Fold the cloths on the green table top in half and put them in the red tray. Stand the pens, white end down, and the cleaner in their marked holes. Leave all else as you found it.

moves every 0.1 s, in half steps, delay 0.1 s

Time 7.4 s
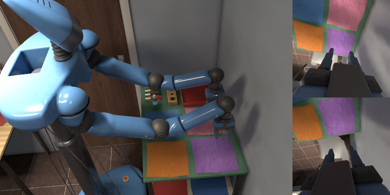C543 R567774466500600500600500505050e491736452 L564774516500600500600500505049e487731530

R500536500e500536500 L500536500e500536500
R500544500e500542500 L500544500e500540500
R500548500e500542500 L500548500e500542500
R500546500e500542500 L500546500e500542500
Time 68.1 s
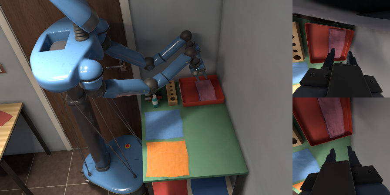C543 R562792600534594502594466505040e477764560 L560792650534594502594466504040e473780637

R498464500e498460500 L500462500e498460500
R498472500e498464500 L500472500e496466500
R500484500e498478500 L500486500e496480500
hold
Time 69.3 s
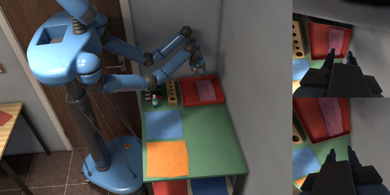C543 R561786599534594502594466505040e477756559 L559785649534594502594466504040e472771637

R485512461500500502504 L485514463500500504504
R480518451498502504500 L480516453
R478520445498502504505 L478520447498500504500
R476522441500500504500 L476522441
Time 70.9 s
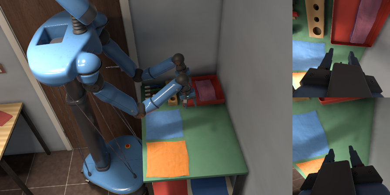C543 R537807551520598501598480505048e458787532 L534807600521598501598479504050e454787615

R454534444500502506500 L456534438500500508500
R454536448500500506500 L454534442498500506500
R452536452498500508500 L454536448498500506500
R452536458498500508500 L454536454498500506500
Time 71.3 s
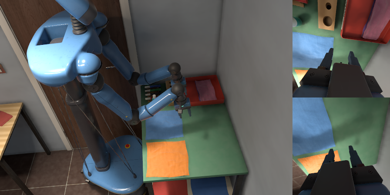C543 R527815539516599501599484504048e448793526 L524815587516599501599484504050e447790611

R453534466500500506500 L453534462500500506500
R453534476500500506500 L453532472500500506500
R453532484498500506500 L453532482498500506500
R452532490498500506500 L454532490498500506500
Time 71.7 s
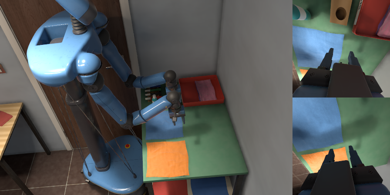C543 R516823532511599500599489504048e439797522 L514823579512599501599488505050e440793609

R452530496500500506500 L452532496500500508500
R450530498500500508500 L450530498500500508500
R448530500498500508500 L450528500498500506500
R448530502498500506500 L452528500498500506500
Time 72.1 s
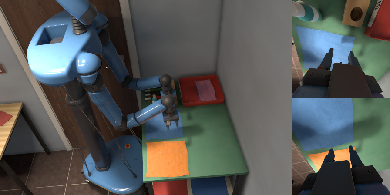C543 R505830531506600500600494504048e429800520 L503830578506600500600494505050e433797611

R452528502500500506500 L454530502500500506500
R458526501500500506500 L458530501500500506500
R466528503500500504500 L466528501
R476528503500500504500 L476526503500500504500
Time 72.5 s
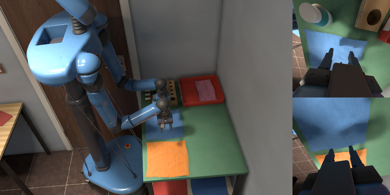C543 R495836531502600500600498504048e420802519 L494836578502600500600498505050e425799614

R484526503 L484526503
R490528502 L492528502
R494528500 L494528502
R496526500 L494528502
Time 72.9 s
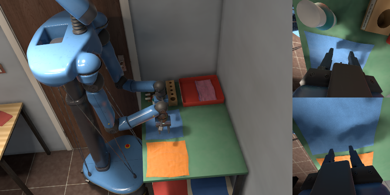C543 R492843532500600500600500504048e415802519 L491843579501600500600499505050e422800616

R496524500 L498524502
R498522500 L498520500
R500518500 L498518500
R500516500 L500516500
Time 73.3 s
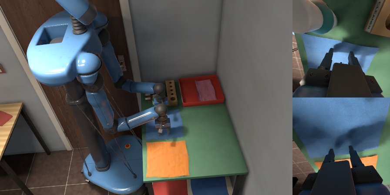C543 R492848532500600500600500504048e414802519 L490848579501600500600499505050e420801617

R500514500 L500514500
R500512500 L500512500
R500508500 L500510500
R500506500 L500506500
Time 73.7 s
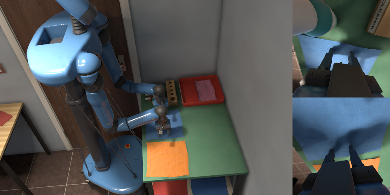C543 R492851532500600500600500504048e413802518 L490851579501600500600499505050e420801617

R500504500
L500502500
hold
hold
R500502500500500500495 L500502500500500500493
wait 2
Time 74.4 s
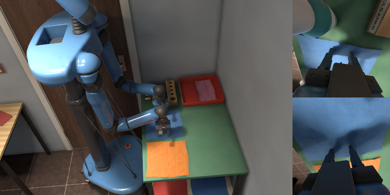C543 R492851532500600500600500504048e413802518 L490851579501600500600499505050e420801617

L500502500500500500504
hold
hold
R500502500500500500494 L500502500500500500493
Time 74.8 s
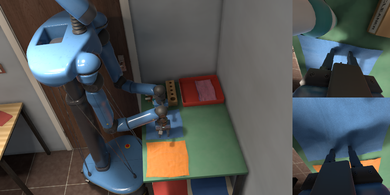C543 R492851532500600499600500504043e413802518 L490851579501600500600499505044e420801617

hold
hold
L500502500500500498504
hold
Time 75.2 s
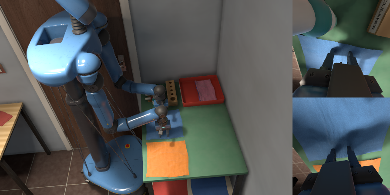C543 R491851532500600499600500504038e413802518 L490851579500600500600500505037e420801617

hold
R502502500500500498493 L502502502500500500494
hold
hold
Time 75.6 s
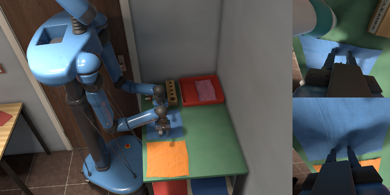C543 R491851532501600499600499504038e413802518 L490851579501600500600499505038e420801617

hold
hold
hold
R502502500502500500494 L502502500500502500493
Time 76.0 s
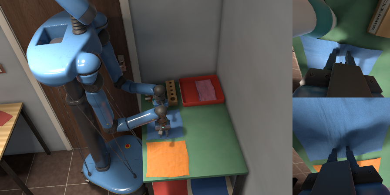C543 R491851532501600499600499504031e413802518 L490851579501600500600499505031e420801617

hold
R502502500500500500500 L502502500500500500500
R502502500500500500493 L502502500500500500494
hold
